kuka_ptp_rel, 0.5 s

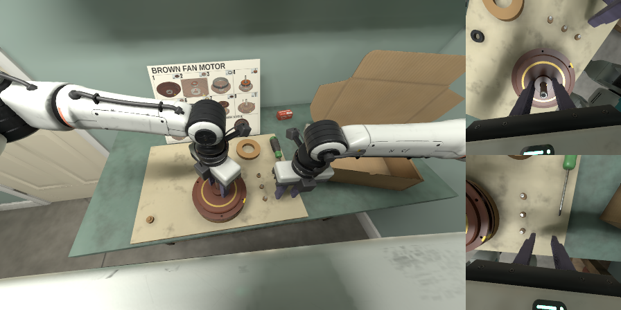R joints 79 54 -97 132 -106 83 -101, 318 -192 54, 0 0 -100, 0 -100 0, 40. L joints 91 17 -100 112 87 -81 45, 345 18 90, 0 0 -100, -77 -64 0, 44. Torso joints 391. Base. Camera 143 -7 531, 58 -5 -81, -9 -100 0

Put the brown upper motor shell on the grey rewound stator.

R: GRIP(25.8)
L: PTP_REL {A1 -1.31, A2 -0.04, A3 -1.14, A4 -0.19, A5 -1.76, A6 0.95, A7 0.14}
L: GRIP(60.4)
